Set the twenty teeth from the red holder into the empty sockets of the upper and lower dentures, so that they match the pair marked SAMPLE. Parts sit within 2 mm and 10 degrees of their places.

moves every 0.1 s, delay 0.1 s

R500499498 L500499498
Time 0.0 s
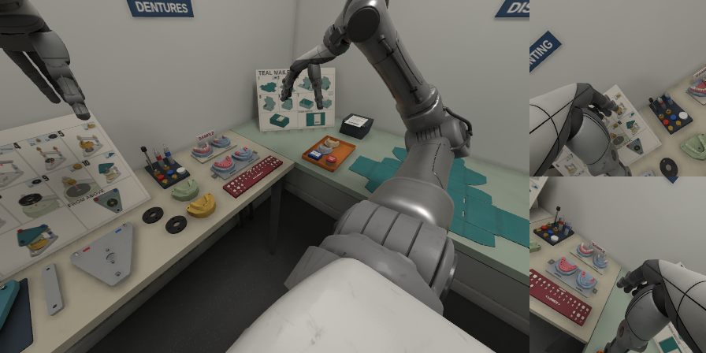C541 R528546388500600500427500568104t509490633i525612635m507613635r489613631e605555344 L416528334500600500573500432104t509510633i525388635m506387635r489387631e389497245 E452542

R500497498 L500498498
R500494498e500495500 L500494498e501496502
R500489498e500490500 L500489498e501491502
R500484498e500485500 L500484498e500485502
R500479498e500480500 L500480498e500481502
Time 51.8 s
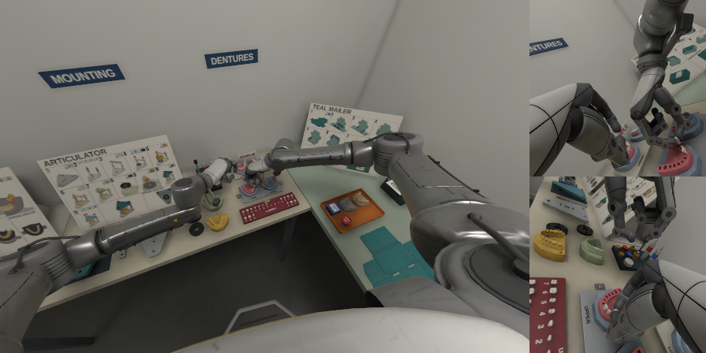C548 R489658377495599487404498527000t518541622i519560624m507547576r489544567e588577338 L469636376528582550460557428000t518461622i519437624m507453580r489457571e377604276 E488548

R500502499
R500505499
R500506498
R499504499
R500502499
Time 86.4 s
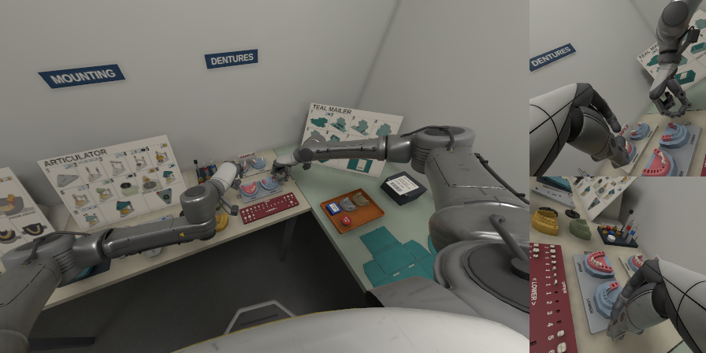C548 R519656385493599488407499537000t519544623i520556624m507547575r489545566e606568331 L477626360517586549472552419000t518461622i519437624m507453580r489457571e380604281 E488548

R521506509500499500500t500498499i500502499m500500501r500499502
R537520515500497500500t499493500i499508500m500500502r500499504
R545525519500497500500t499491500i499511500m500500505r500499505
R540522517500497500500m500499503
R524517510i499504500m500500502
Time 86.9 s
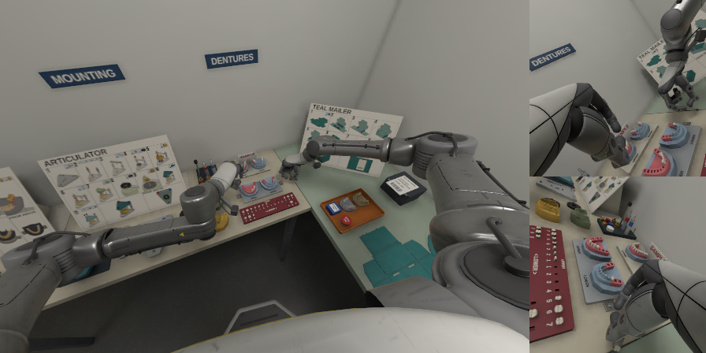C548 R534663392494599487406498534003t517537622i519565624m507547579r490543571e608575328 L477626360517586549472552419000t518461622i519437624m507453580r489457571e380604280 E488548

R508511502m500501501
R500504499m500501501
hold
hold
hold
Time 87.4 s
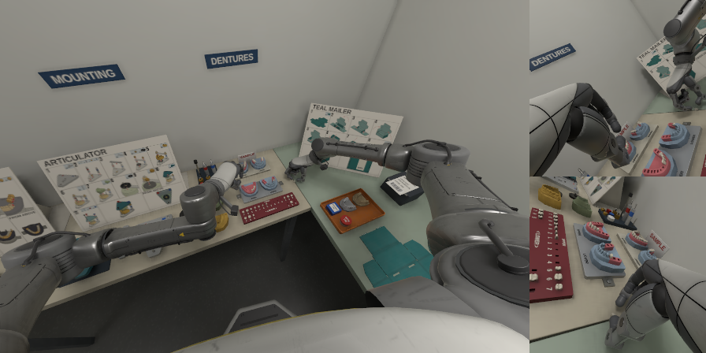C548 R538667394494599487406498533007t517534622i518568624m507547580r490543572e607578328 L477626360517586549472552419000t518461622i519437624m507453580r489457571e380604281 E488548

R500500499
R499502499
R499504499
R499505499
R499505499
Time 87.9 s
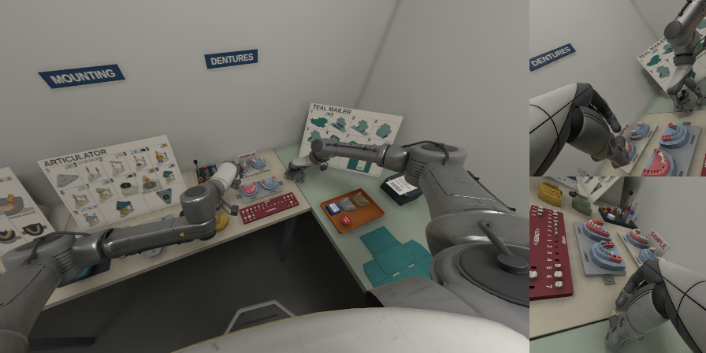C548 R538669394494599487406499533007t517534622i518568624m507547580r490543572e606579328 L477626360517586549472552419000t518461622i519437624m507453580r489457571e380604281 E488548

R499505499e494503502
R499503499e495501502
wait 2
R500500498t500502500i500499500
Rt501505500i501496500
hold
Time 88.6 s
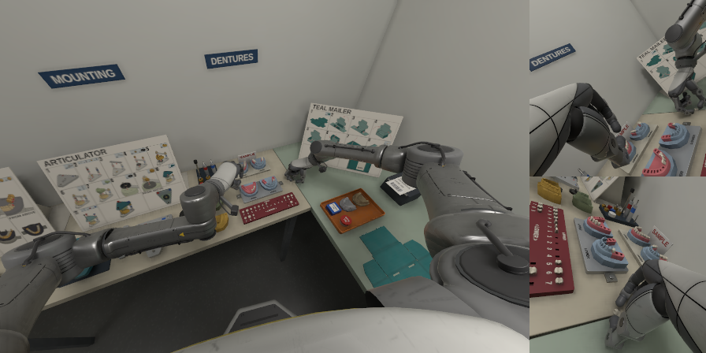C548 R538671394494599488406498533006t517535622i518567624m507547580r489543572e605580328 L477626360517586549472552419000t518461622i519437624m507453580r489457571e380604281 E488548

Rt501505500i500496500
Rt501505500i500496500
R499499499t501505500i500496500
Rt500501500i500501500
Rt500502499i500498499m500500498r500500498
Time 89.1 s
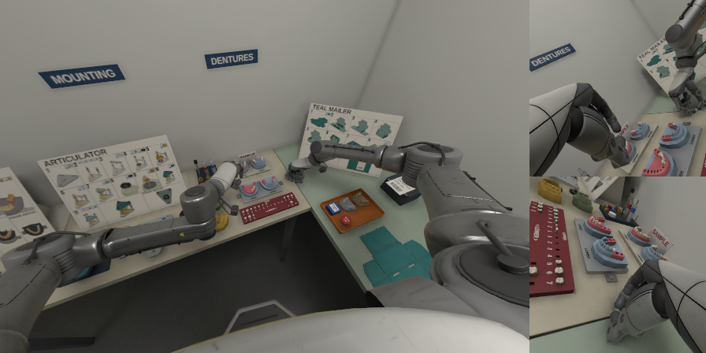C548 R538671394494599487406498533000t518542623i519562624m507547580r490543572e605580328 L477626360517586549472552419000t518461622i519437624m507453580r489457571e380604281 E488548

Rm500500497r500500497
Rt500503499i500496499m500500496r500500497
Rm500500497r500501497
hold
hold
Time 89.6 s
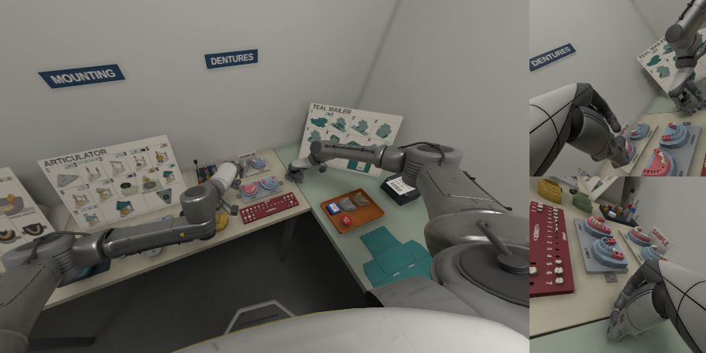C548 R538671394494599487406498533000t518542622i519562624m507547576r489544567e605580328 L477626360517586549472552419000t518461622i519437624m507453580r489457571e380604281 E488548

hold
R500499499
R500498499
R500497499
R499496498
R499495498
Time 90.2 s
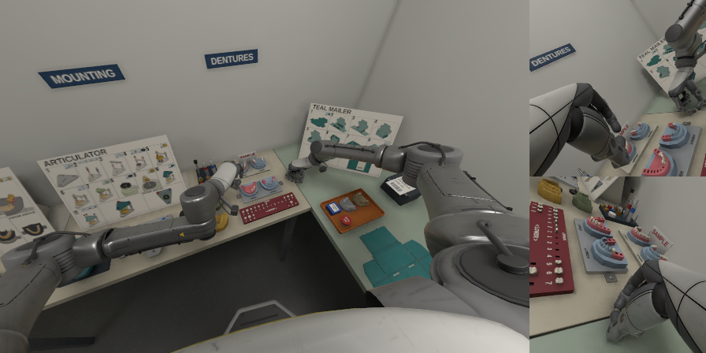C548 R538671394494599487406499533000t518542622i519561624m507547575r489544567e605579328 L477626360517586549472552419000t518461622i519437624m507453580r489457571e380604280 E488548

R500494499
hold
hold
hold
R499496499
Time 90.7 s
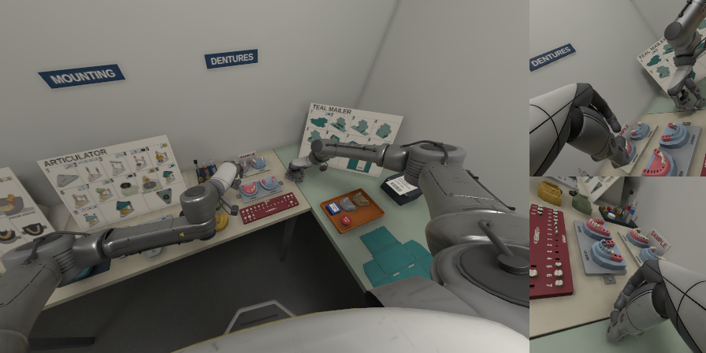C548 R538669394494599487406498533000t518542622i519561624m507547575r489544567e606579328 L477626360517586549472552419000t518461622i519437624m507453580r489457571e380604280 E488548

R499492498
R499487497500498500500
R498485496500495500500
R496483494500491500500
R494484491500487500500
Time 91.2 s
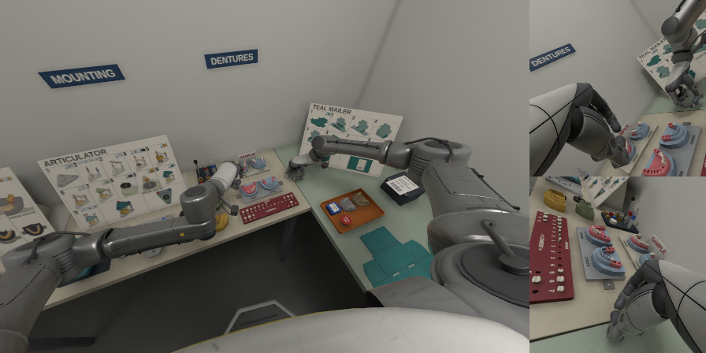C548 R538663392495599487403498526000t518542622i519561624m507547575r489544567e607576328 L477626360517586549472552419000t518461622i519437624m507453580r489457571e380604281 E488548

R492489487500483500500
R490495484500481500500
R488499480499479500500e485503508
R487499478499479500500
R486499476500479500500
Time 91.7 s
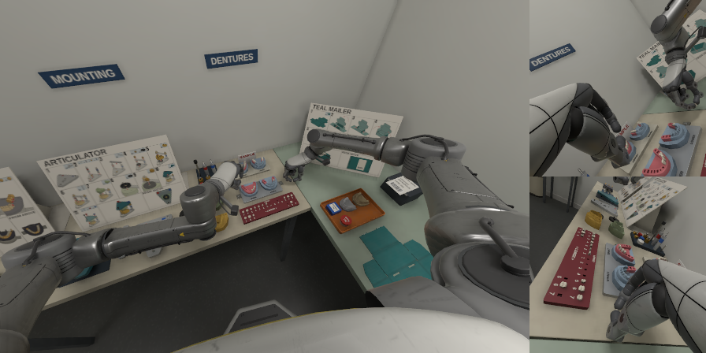C548 R533661384499599486400498492000t518542622i519561624m507547575r489544567e603576331 L477626360516586549472552419000t518461622i519437624m507453580r489457571e380604281 E488548

R486499475500478500500
R486499474500478500500
R485499475499479499500
R485499475499479499500
R485499475499479500500e482501508
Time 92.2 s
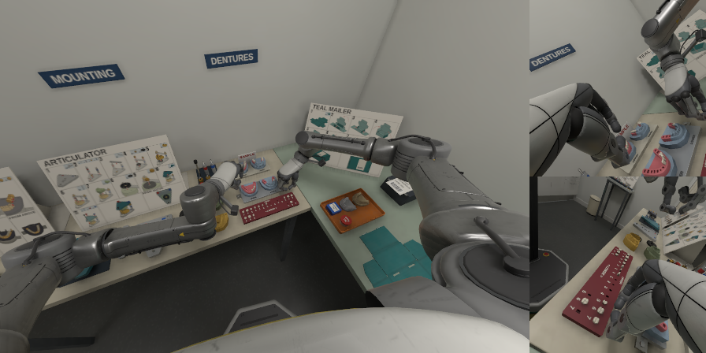C548 R525661371505599487411498454000t518542622i519561624m507547575r489544567e597578333 L477626360516586549472552419000t518461622i519437624m507453580r489457571e380604281 E488548

R487499475500479500500
R486498475500479500500
R487499476500479499500
R488500478500479499500
R490504482499480500500
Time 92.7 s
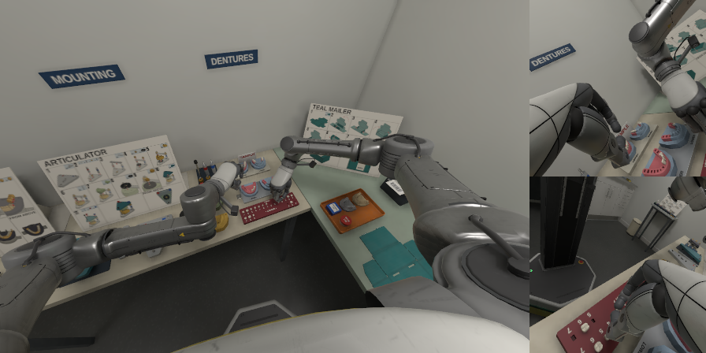C548 R519661360509599491435499424000t518542622i519561624m507547575r489544567e590579336 L477626360517586549472552419000t518461622i519437624m507453580r489457571e380604280 E488548

R492508485499481500500
R494509489500483499500
R495509492500487499500e481504505
R498508495500492500500
R500506497500496500500
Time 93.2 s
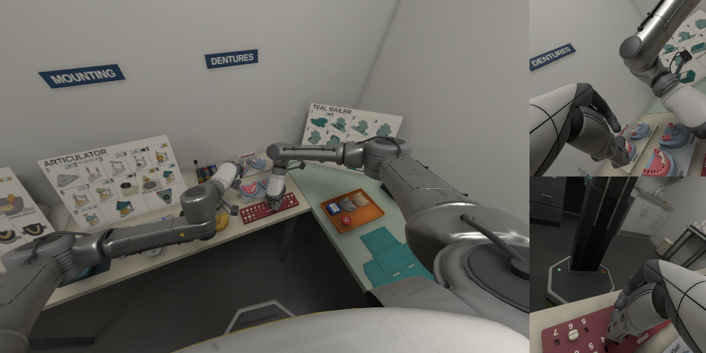C548 R516666355512599493458498409000t518542622i519561624m507547575r489544567e582581338 L477626360517586549473552419000t518461622i519437624m507453580r489457571e381604281 E488548

hold
R500500499
hold
hold
R500502499
R499504499
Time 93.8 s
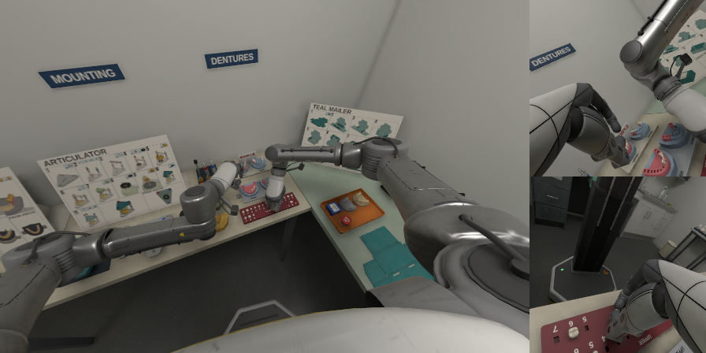C548 R516667355512599493459498409000t518542622i519561624m507547575r489544567e582582338 L477626360517585549472552419000t518461622i519437624m507453580r489457571e381604281 E488548

R500503499
R500501499t499502499m500500499
Rt500501500i500499500m500500499
R500500499t500499500i500501500m500500501
Rm500500501
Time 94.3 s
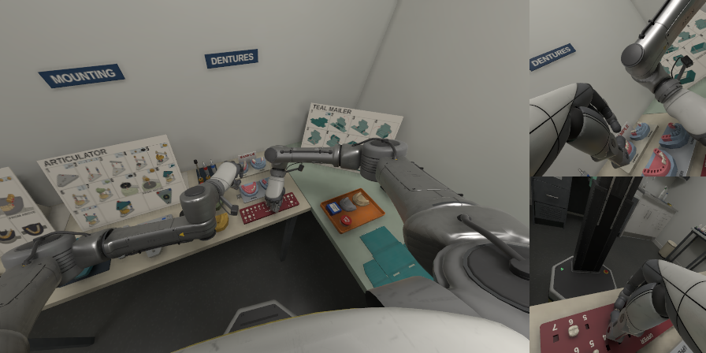C548 R516668355512599493459498409000t518542622i519562624m507547575r489544567e581583338 L477626360517585549472552419000t518461622i519437624m507453580r489457571e380604281 E488548

Rt500499500i500501500
Rt500499500i500501500
Rt499496500i499504500
Rt499496500i499505500
hold
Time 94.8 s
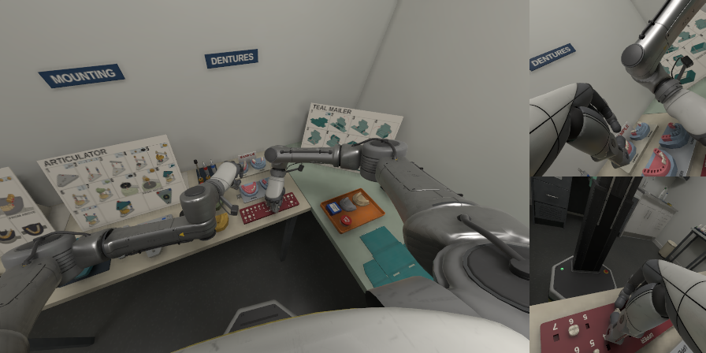C548 R516668355512599493459498409003t518538622i518566624m507547576r489544567e581583338 L477626360517586549472552419000t518461622i519437624m507453580r489457571e381604281 E488548

Ri500501500
hold
R500497499
R500493499i500499500
R500489499t500499500m500500501r500500502
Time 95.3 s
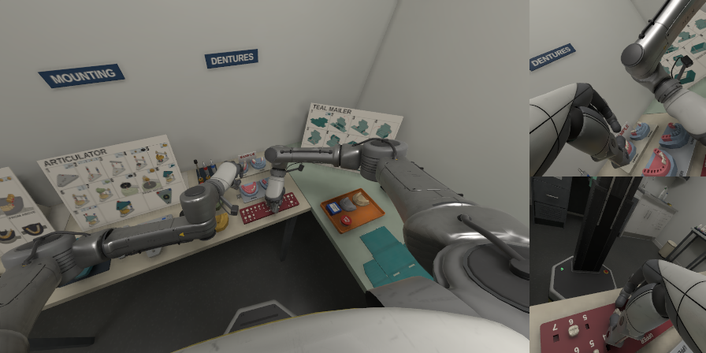C548 R516667355512599493459498409004t517537622i518567624m507547576r489544567e581582338 L477626360517586549472552419000t518461622i519437624m507453580r489457571e381604281 E488548

R500487499m500500502r500499503
R500490499t500499500r500499503
Rm500500502r500500502
Rm500500502
Rm499500502r500500501
Rm499500502
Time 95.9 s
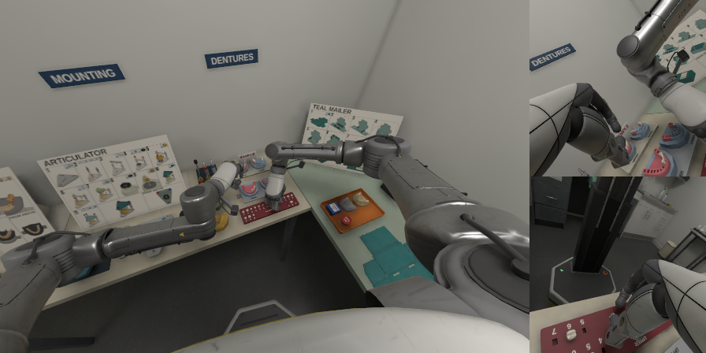C548 R516664355512599493459498409005t517536622i518566624m507547579r490544571e582581339 L477626360517586549472552419000t518461622i519437624m507453580r489457571e381604281 E488548

R500499499500504500500
R500498499500509500500m500500501
R501498499500518500500
R501498499500528500500e524498492
R502498499500537501500
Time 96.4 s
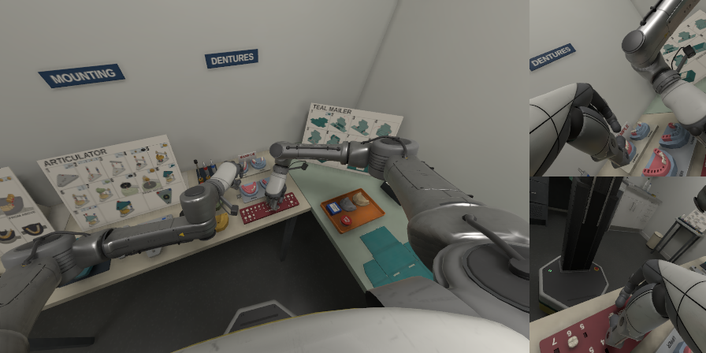C548 R516663355511599490437499422005t517536622i518567624m507547580r490543571e589580336 L477626360517585549472552419000t518461622i519437624m507453580r489457571e381604280 E488548

R502496499501543501500
R502497499501546501500
R502497499500547501500e539491480
R502497499500547501500
R501497498501546501500e533503475
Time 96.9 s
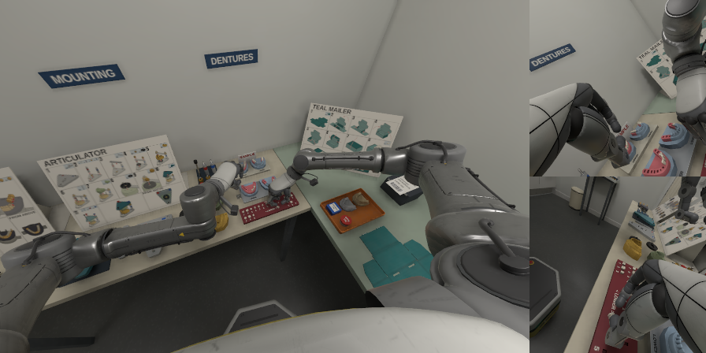C548 R516663356501599486400500492005t517536622i518567624m507547580r490543571e609576327 L477626360517585549472552419000t518461622i519437624m507453580r489457571e380604281 E488548

R500497496501545501500e530529464
R499496496501545502500e525548455
R500496496501545502500e514558452
R500497497501546501500
R500498498502543500500
